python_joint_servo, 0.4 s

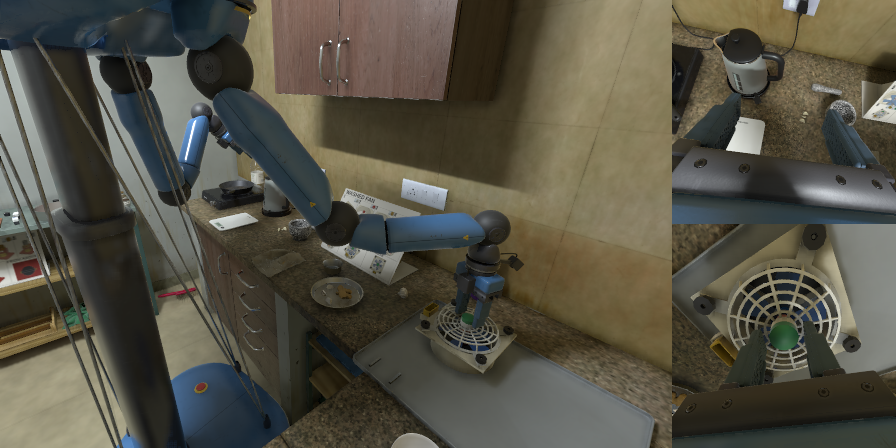R joints 55 31 67 0 -98 153, 389 -657 852, 0 0 -100, -47 -88 0, 44. L joints 28 10 134 27 -104 158, 513 338 1087, 70 -12 -71, -16 -99 0, 94. Torso joints 696. Base. Camera -283 -775 1326, 73 57 -39, 63 -78 3
right.servo_j([0.960, 0.542, 1.168, 0.001, -1.709, 2.674])
right.gripper.move(0.044)
left.servo_j([0.495, 0.172, 2.345, 0.466, -1.818, 2.765])
left.gripper.move(0.094)
torso.move(0.696)
base.move(0.000, 0.000, 0.000)

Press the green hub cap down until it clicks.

right.servo_j([0.977, 0.451, 1.442, -0.005, -1.850, 2.655])
right.gripper.move(0.094)
left.servo_j([0.496, 0.172, 2.346, 0.467, -1.819, 2.765])
